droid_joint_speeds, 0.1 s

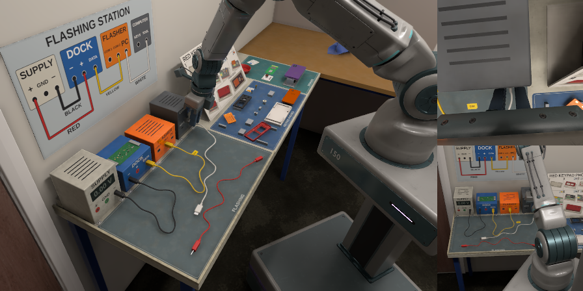R joints 41 56 -21 98 47 24 -41, 376 -469 48, 12 -14 -98, -80 -60 -1, 14. Torso joints 508. Base. Camera 720 321 666, -37 -67 -64, -89 45 5

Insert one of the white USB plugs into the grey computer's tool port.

[-0.02, 0.05, -0.04, -0.10, -0.02, 0.06, 0.06, 1.00, 0.000, 0.000, 0.000, 0.00]
